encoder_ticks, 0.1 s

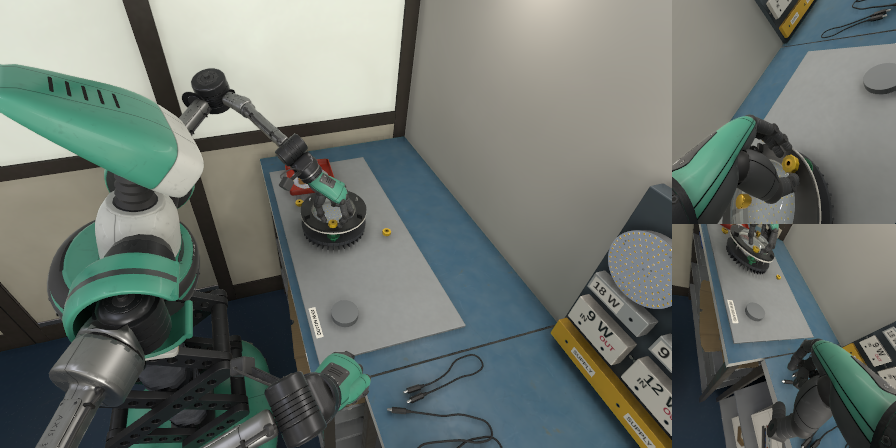R joints 100 116 -75 126 120 -68 -36, 362 -381 955, 1 0 -100, 71 70 1, 30, tips 16 16 107, 16 78 107, 6 43 74, -10 40 66, -21 39 60. L joints 133 55 -117 125 77 -52 47, 491 101 911, 0 1 -100, -87 49 1, 31, tips 15 -24 124, 24 -70 125, 6 -69 125, -10 -40 66, -21 -38 58. Torso joints 167. Base. Camera 296 -664 1605, 19 72 -67, 96 -27 -1
3188,3364,1200,3476,3410,1269,1637,30,16,16,107,16,78,107,6,43,74,-10,40,66,-21,39,60,3563,2671,721,3469,2921,1459,2581,31,15,-24,124,24,-70,125,6,-69,125,-10,-40,66,-21,-38,58,167,0,0,2048

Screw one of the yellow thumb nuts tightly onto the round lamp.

3186,3364,1195,3475,3410,1271,1634,30,16,15,108,16,79,108,6,43,74,-10,40,66,-21,39,60,3526,2602,773,3485,2808,1268,2941,31,15,-24,124,24,-70,125,6,-70,125,-10,-41,65,-21,-39,59,168,0,0,2048
